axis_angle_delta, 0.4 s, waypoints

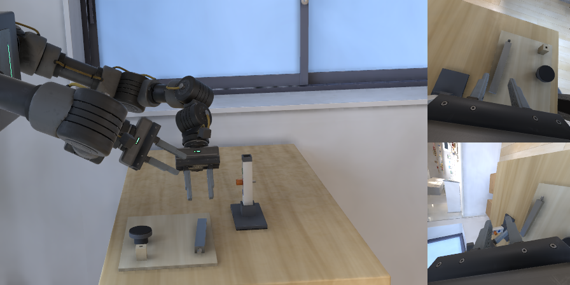R 542 -112 965, 85 7 -52, -45 -41 -79, 30. L 592 2 848, 4 -59 -81, -100 -7 0, 43. Base. Camera 588 -1518 1367, 3 97 -25, 100 -4 -3

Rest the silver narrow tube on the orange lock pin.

right position: -4.1 -7.2 -1.7; rotation: 0.29 0.20 -0.94 12.4
left position: -0.4 -8.9 -1.0; rotation: 0.21 -0.01 -0.98 6.5
base: 0.0 0.0 0.0
